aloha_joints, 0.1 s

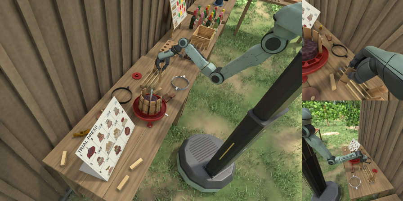R joints -19 21 94 28 -85 -27, 597 303 227, -10 14 -99, 60 80 5, 5, tips 20 43 148, 31 67 150, 8 67 150, -14 51 68. Torso joints 783. Base. Camera -304 1028 1158, 53 -39 -75, -51 -85 8
[-0.323, 0.372, 1.637, 0.496, -1.479, -0.465, 0.05, 0.020, 0.043, 0.148, 0.031, 0.067, 0.150, 0.008, 0.067, 0.150, -0.014, 0.051, 0.068, 0.783, 0.000, 0.000, 0.000]

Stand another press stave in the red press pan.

[-0.389, 0.347, 1.690, 0.537, -1.541, -0.504, 0.00, 0.023, 0.064, 0.141, 0.029, 0.056, 0.146, 0.007, 0.057, 0.145, -0.014, 0.051, 0.068, 0.783, 0.000, 0.000, 0.000]
